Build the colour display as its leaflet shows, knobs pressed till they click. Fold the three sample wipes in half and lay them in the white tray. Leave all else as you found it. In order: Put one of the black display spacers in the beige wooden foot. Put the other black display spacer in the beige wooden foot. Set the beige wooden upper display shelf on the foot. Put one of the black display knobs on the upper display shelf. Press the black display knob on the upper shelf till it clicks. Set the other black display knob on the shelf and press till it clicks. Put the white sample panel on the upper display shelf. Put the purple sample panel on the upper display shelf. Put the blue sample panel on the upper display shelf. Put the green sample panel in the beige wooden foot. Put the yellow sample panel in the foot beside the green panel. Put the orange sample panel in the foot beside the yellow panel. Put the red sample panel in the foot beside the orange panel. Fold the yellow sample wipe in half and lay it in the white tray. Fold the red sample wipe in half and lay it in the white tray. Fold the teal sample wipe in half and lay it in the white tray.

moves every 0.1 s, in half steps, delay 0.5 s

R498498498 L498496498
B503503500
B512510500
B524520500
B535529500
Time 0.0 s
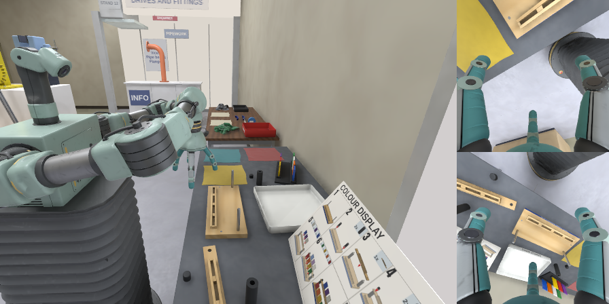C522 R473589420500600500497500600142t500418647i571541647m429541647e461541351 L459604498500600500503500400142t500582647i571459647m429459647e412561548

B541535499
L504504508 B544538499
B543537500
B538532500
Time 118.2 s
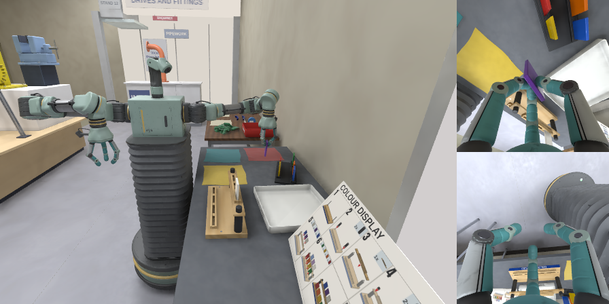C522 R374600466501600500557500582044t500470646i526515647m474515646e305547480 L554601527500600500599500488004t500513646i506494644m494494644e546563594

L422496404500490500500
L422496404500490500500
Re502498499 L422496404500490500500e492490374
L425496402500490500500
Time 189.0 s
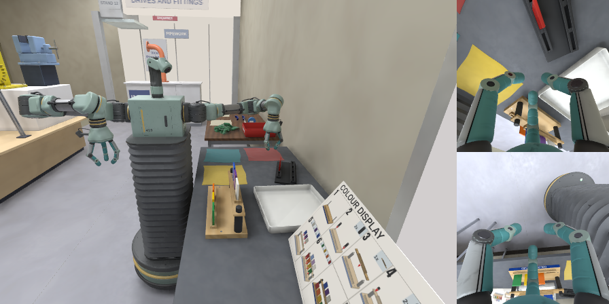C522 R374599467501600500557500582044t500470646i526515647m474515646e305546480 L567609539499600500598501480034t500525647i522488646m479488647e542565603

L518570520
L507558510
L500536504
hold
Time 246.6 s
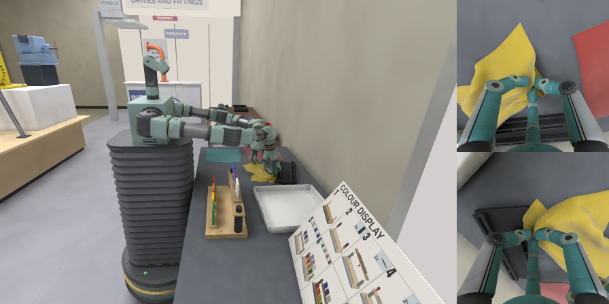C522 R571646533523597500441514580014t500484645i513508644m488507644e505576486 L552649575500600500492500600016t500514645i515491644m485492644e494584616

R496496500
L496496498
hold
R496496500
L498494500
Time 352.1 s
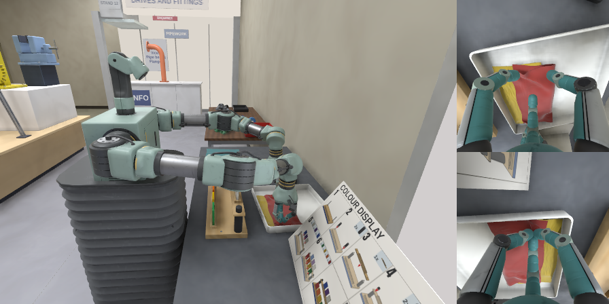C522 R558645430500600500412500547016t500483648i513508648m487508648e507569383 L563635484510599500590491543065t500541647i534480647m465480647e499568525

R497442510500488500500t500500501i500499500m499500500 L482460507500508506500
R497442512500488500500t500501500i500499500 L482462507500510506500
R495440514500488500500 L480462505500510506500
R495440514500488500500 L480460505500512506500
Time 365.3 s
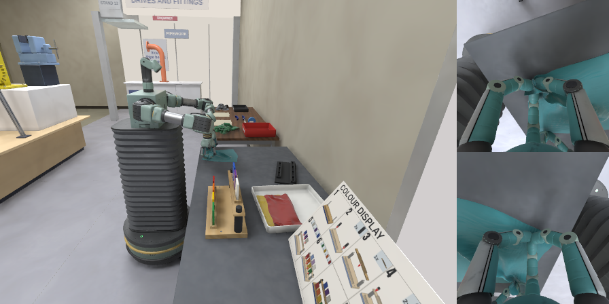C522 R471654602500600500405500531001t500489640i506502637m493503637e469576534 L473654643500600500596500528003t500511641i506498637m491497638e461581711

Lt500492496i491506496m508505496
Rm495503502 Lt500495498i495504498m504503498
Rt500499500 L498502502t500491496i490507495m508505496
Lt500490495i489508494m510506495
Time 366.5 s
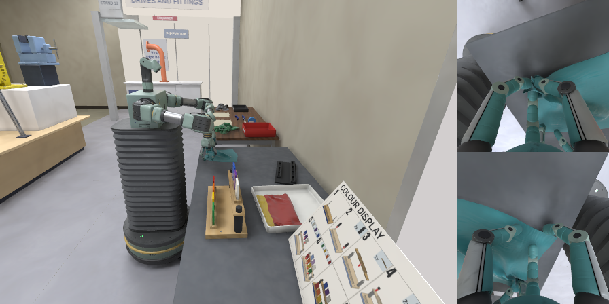C522 R472653601500600501405500531040t500472646i524514647m476514647e468575533 L473653643500600500596500527003t500509645i506495644m491494644e461580711

R496492500
R496484500
R498480500i501500500 L498502502
R500482500i498499499m501500499
R500488500i497499499m503498498
Rm504498498
hold
Rm501499500
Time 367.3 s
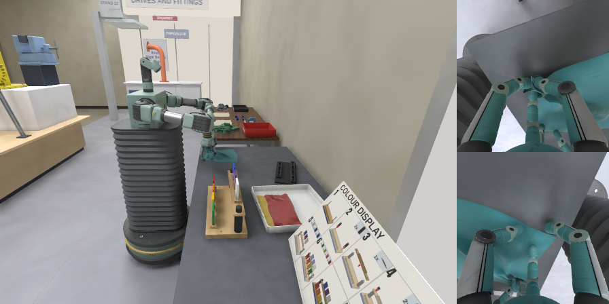C522 R471652601500600500405500531044t500472646i527515648m473515648e468575533 L473653643500600500596500527003t500509645i506495644m491494644e461580711

hold
hold
hold
hold
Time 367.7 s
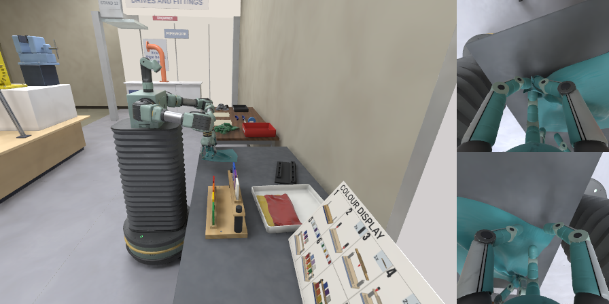C522 R472650601500600501405500531041t500473646i525514647m475514646e468573533 L473653643500600500596500527003t500509645i506495644m491494644e461580711

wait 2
R498496500500498500500t500491500i507504500m493505500
R498494500500496500500t500482500i514509500m486509500
R496492498500494500500t500480500i517510500m483510500
R496490498500492500500
R494488496500490500500
R494488496500490500500
R494488496498490500500
R496490498498490500500
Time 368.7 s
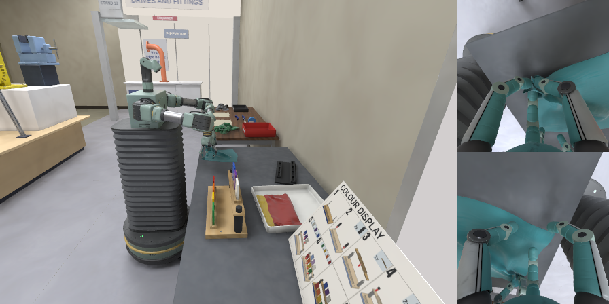C522 R472650601500600501404500529069t500456647i536521647m464521647e468573533 L473653643500600500596500527003t500509645i506495644m491494644e461580711

R496494498500490500500
R496498498500490500500
R496502498500490500500
R496504498500490500500
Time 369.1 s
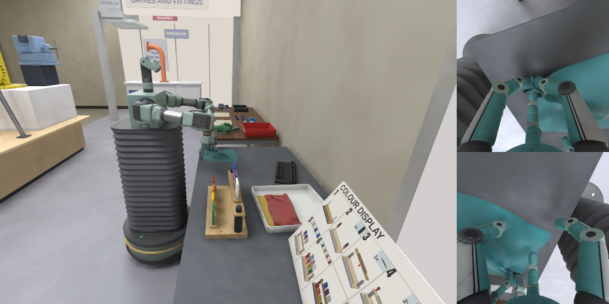C522 R471649600500600501403500525082t500451646i542525647m458525647e468572532 L473653643500600500596500527003t500509645i506495644m491494644e461580711

R496506498500490500500
R496506498500492500500
R498504498500494500500
R498502498
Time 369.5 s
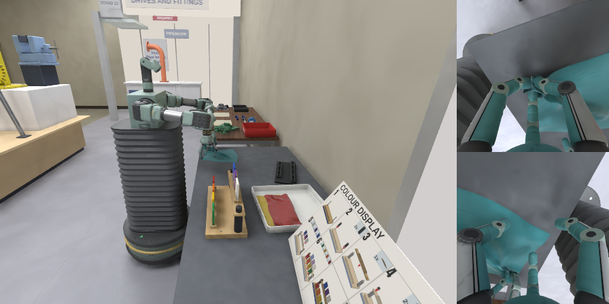C522 R470648600500600500402500520082t500451646i542525647m457525647e468571532 L473653643500600500596500527003t500509645i506495644m491494644e461580711

R498500500500496500500
R498500500
hold
hold
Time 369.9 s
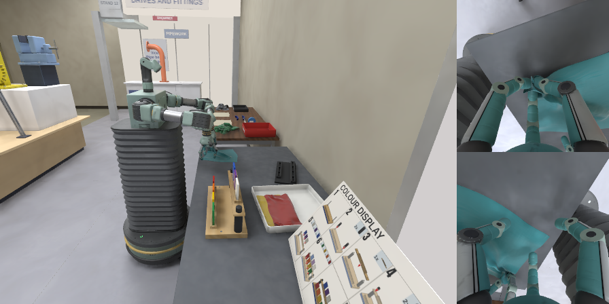C522 R470649599500600500401500514082t500451646i542525647m457525647e468571532 L473653643500600500596500527003t500509645i506495644m491494644e461580711

hold
R498502500
R498510500
R498518500
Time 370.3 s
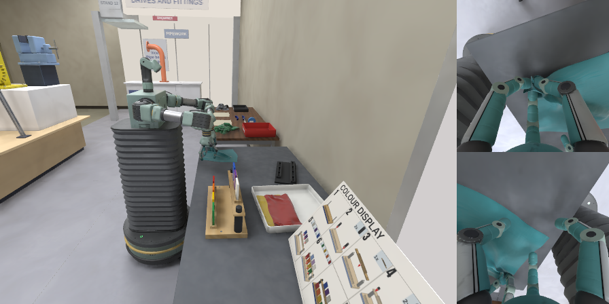C522 R470650599500600500401500512082t500451646i542525647m457525647e468571532 L473653643500600500596500527003t500509645i506495644m491494644e461580711

R498522500
R498520500
R498514500
R498510500
hold
R498506500
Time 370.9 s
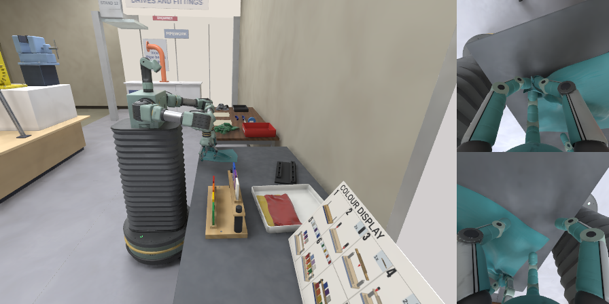C522 R470651599500600500401500512082t500451646i542525647m457525647e468572532 L473653643500600500596500527003t500509645i506495644m491494644e461580711

hold
R498504500m499500501
hold
Rt500500501
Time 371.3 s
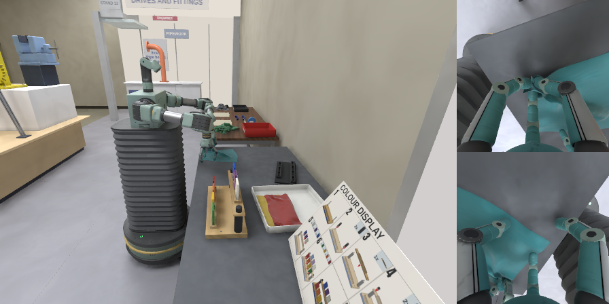C522 R470653599500600500401500512082t500451646i543525646m458525646e468574532 L473653643500600500596500527003t500509645i506495644m491495644e461580711

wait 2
Ri501500500 L498500498
R498504500498500500500 L498496494
Rm498500501 L496492486
Rt500499500 L494490478500504500500
L493488472500508500500t500489494
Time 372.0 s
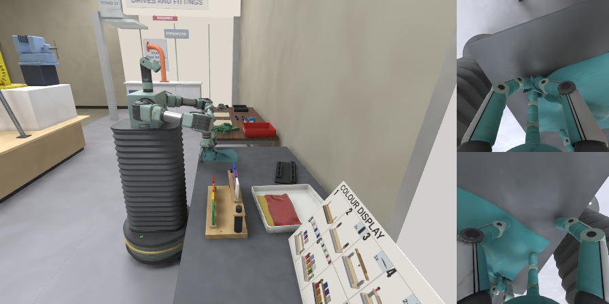C522 R470653599500600501401500513082t500451647i543525646m458525646e468574532 L473653643500600500596500527003t500509645i506495644m491495644e461580711

L491490472500512500500
L492494476500510500500
L494496482500508500500
L496498490
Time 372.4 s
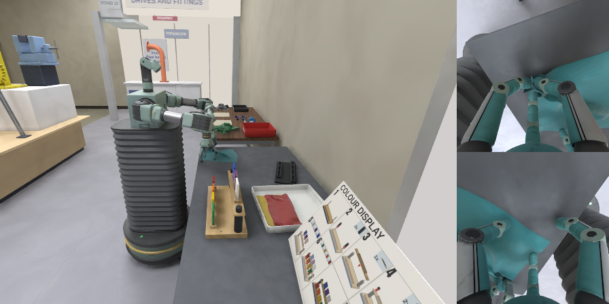C522 R470653599500600500401500513082t500451647i543525646m458525647e468574532 L472653642500600500596500527003t500510646i506495644m491495644e462580710

hold
Rt500499499 L498498498500502500500
Rm497500500
hold
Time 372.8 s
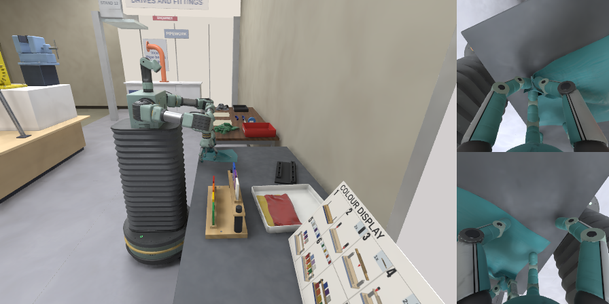C522 R470653599500600501401500513083t500451647i543525646m458525647e468574532 L472652638500600500598500522003t500510645i506495644m491495644e463580707

Ri499500500m497500501
R498504500t500504501i496498501m502497501
Rt500505500i495498500m504497500
Rt500505500
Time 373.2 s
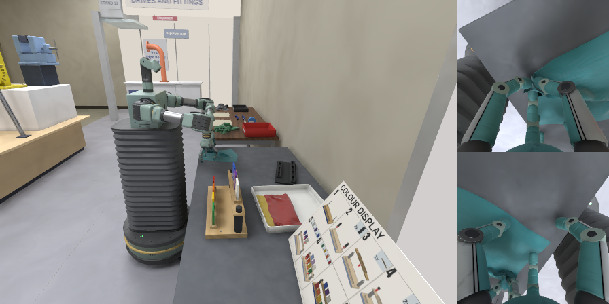C522 R470653599500600501401500512083t500450646i543525646m458525647e468574532 L471652637500600500598500521003t500510645i506495644m491495644e464580706

Rt500505500m504497500
Rt500505500i496498500m504497500
Ri496497500 L498498500
Rt500505500i496497500m500499500
Rt500505500i496497500
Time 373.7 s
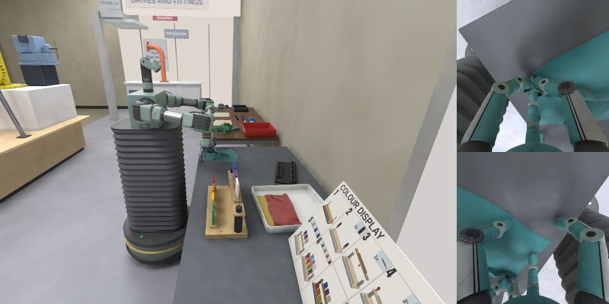C522 R470653599500600500401500512079t500453646i541524647m458525646e468574532 L471652637500600500598500520003t500510645i506495644m491495644e464579706

Rt500505500i496497500
Rt500505500i496497500
Rt500502500i496497500
Rt500500499i496497500
Ri496497500
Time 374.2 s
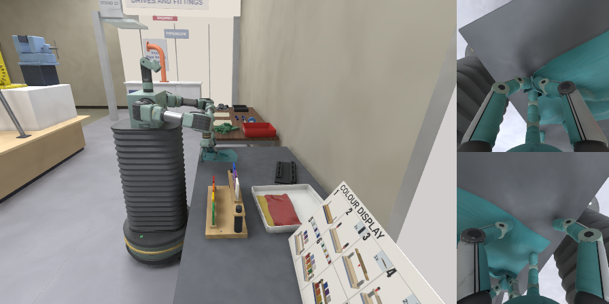C522 R470653599500600500401500512076t500456647i539522647m459525646e468574532 L471652637500600500598500520003t500510645i506495644m491495644e464579706

Ri495498500m500499501
Rt500500501i495498500
hold
R498504500i495498500
Ri495497500
Ri495497500m500499500
Ri495497500
Ri495497500
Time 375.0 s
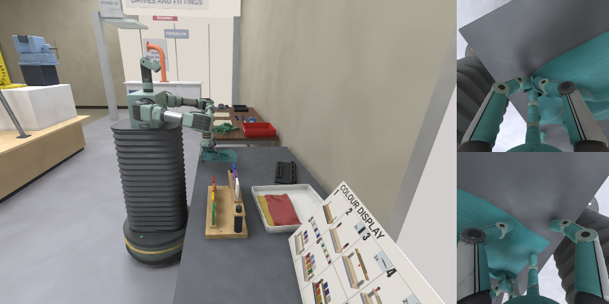C522 R470653599500600500401500512072t500456646i535520647m458525646e468573532 L471652637500600500598500520003t500510645i506495644m491495644e464580706

R498504500
Ri495497499
Ri494497499
hold
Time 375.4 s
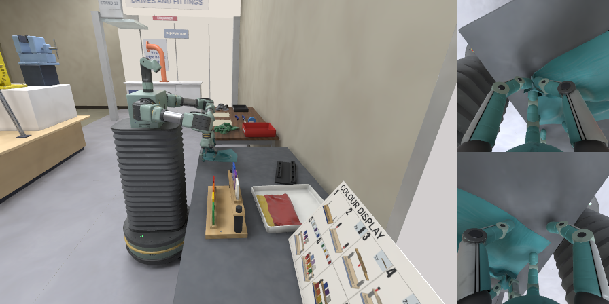C522 R470653599500600500401500513068t500457647i529517647m458525646e468573532 L471652637500600500598500520003t500510645i506495644m491495644e464580706

Ri496498500
Ri496498500
Ri496498500
Rt500499500i496498500
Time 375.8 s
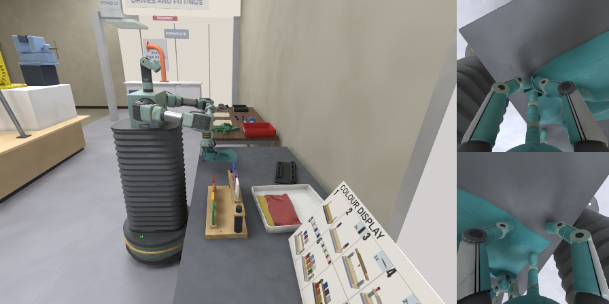C522 R470653599500600500401500512066t500457647i526515647m458525646e468573532 L471652637500600500598500520003t500510645i506495644m491495644e464580706

Ri496498500
Ri496497500
Ri496497500
Ri496497500
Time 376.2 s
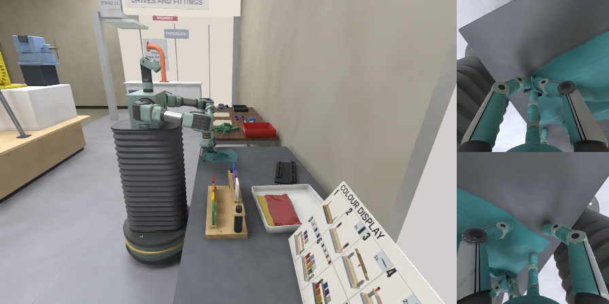C522 R470653599500600500401500513062t500457647i521513646m458525646e468573532 L471652637500600500598500520003t500510645i506495644m491495644e464580706

R498504500i496498500
Ri496498500
Ri496498500
R498506500i496497500
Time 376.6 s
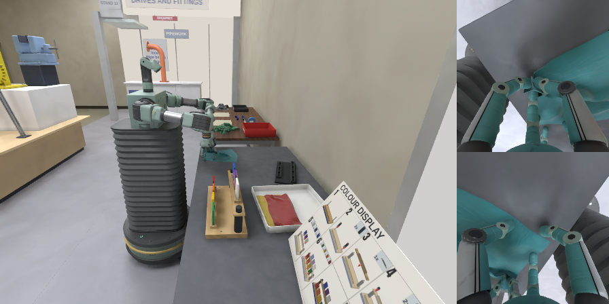C522 R470653599500600500401500513058t500457647i516509647m458525646e468574532 L471652637500600500598500520003t500510645i506495644m491495644e464580706

Ri495497500
R498504500
Ri494497500
Ri494497499
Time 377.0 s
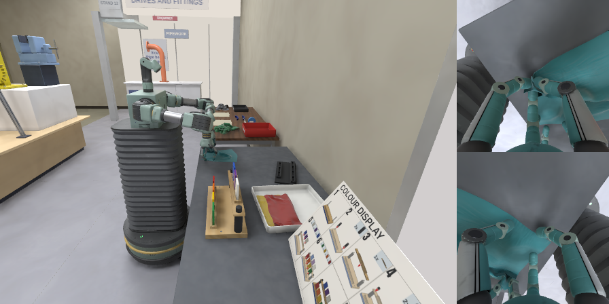C522 R470653599500600500401500513055t500457647i512507647m458525646e468574532 L471652637500600500598500520003t500510645i506495644m491495644e464580706

R500504502i493497499
Ri493496499
hold
R502504504i492495498
R502504504t500502500i494497497m502499500
R502504504t500506499i490494494m507496500
R498500502t500510498i489494492m511494498
Ri491495494m511493498
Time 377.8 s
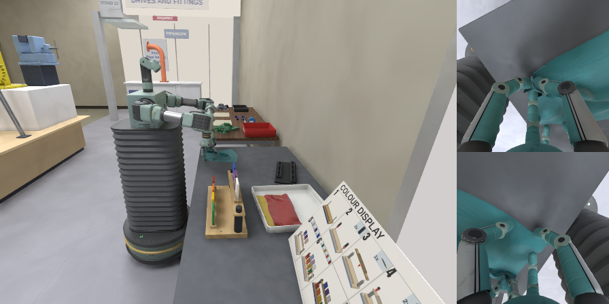C522 R470653599499600499401500513052t500456647i508505649m458524646e468573532 L471652637500600500598500520003t500510645i506495644m491495644e464580706

R496502498t500507499i493496497m510493499
Rt500505499i495497499m507495499
R498502500t500505500m505497500
R498504500t500505499m506497499
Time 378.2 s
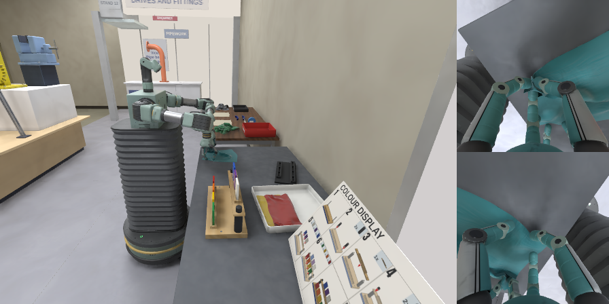C522 R470653599500600500401500512041t500461646i499499643m461523646e468573532 L472652637500600500598500520003t500510645i506495644m491495644e464580706

Rt500504500
R498504498t500504500m506496499
hold
Rt500503499m505497499
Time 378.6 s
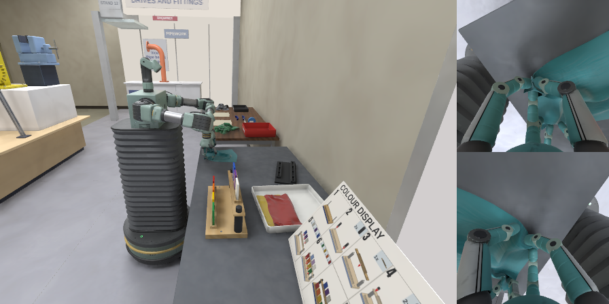C522 R470653599500600500401500512035t500468645i492495641m469517645e468574532 L471652637500600500598500520003t500510645i506495644m491495644e464579706

Rt500504499
Rm503498500
R494504498
hold
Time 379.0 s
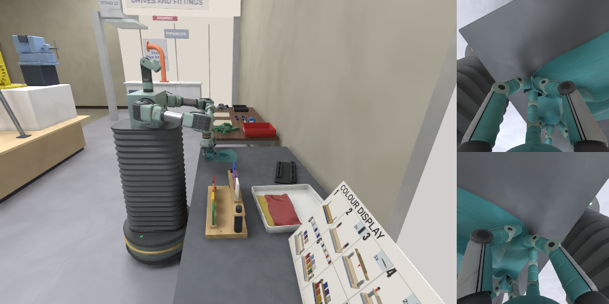C522 R471653599500600500401500512030t500472645i491495640m474516644e468574532 L471652637500600500598500520003t500510645i506495644m491495644e464579706

hold
hold
hold
hold
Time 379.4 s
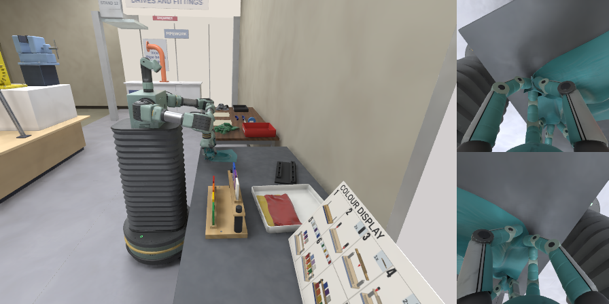C522 R471654599501600500401501512029t500473644i491495640m475515644e468574532 L471652637500600500598500520003t500510645i506495644m491495644e464580706

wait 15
Rt500507498i495497496m509495497
Rt500512496i490494491m515492494
R496502498t500512496m514492494
Rt500509497m510495496
Rt500506498i497499497m506496498
R498498500t500504499i499500500m504497499
R498500500m503498500
Rt500504500m505497499
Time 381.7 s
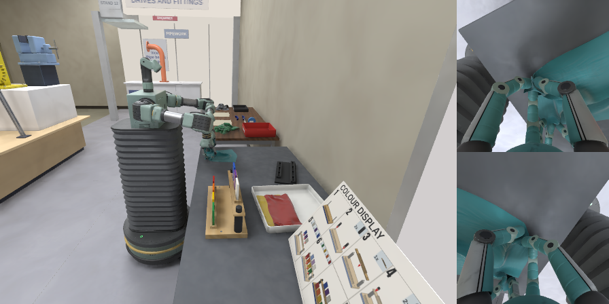C522 R470654599500600500401500513023t500478643i487492637m481511642e468574532 L471652637500600500598500520003t500510645i506495644m491495644e464580706

Rt500506499m507496497
Rt500506499m507496497
Rt500507498m508495496
R498502498
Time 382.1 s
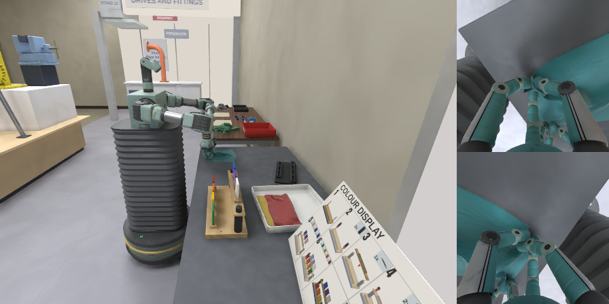C522 R470654599500600500401500513015t500487640i482489632m489506639e468574532 L471652637500600500598500520003t500510645i506495644m490495644e464579706

Rt500506498m508494496
Rt500506498m509493496
hold
Rt500506497
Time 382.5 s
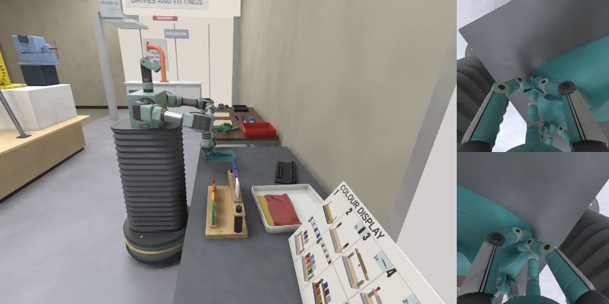C522 R470654599500600500401500512012t500490641i482489633m491506640e468574532 L471652637500600500598500520003t500510645i506495644m490495644e464579706

Rt500507497
hold
Rm508492494
R498498498 L498494500
R498488500 L500484500
R500474500 L500472500
R502454502 L502458502500498498500
R504440502 L504448502
R508434500 L508440502500496498500
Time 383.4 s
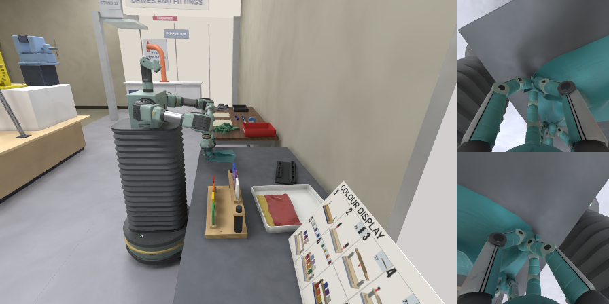C522 R470654599500600500401500512010t500492642i482490634m492508642e468574532 L471652637500600500598500520003t500510645i506495644m490495644e464580706

R514436500 L512438504500496500500
R522438500 L518440504
R526442501500498500500 L520446504
R526448499 L520454504500498500500
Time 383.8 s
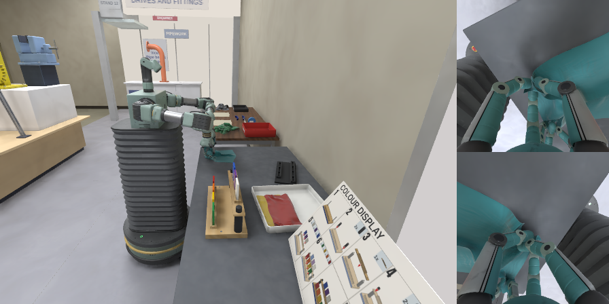C522 R471651599500600500401500513010t500493642i482490633m492507642e468572532 L472648637500600500598500521003t500510645i506495644m490495644e464577706

R520456498 L516462502500498500500
R516464498 L512470502
R510476500 L508480502
hold
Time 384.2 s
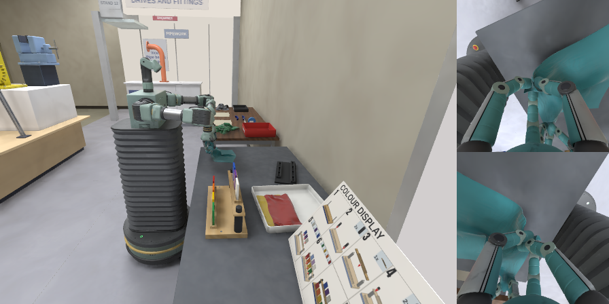C522 R473641599500600500401500513010t500493642i482490633m492507642e468565532 L474639638500600500597500522003t500510646i506495644m490495644e464571707

hold
L498496500
R498496500
hold
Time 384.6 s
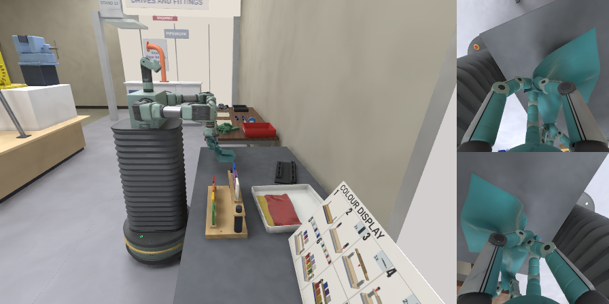C522 R477634599500600500401500512010t500493642i482490633m492507642e468560531 L477633638500600500597500523003t500510646i506495644m490495644e464567707

hold
hold
R504486500 L504486500
R512474500 L510474500500498500500
R522454500500498500500 L522454500
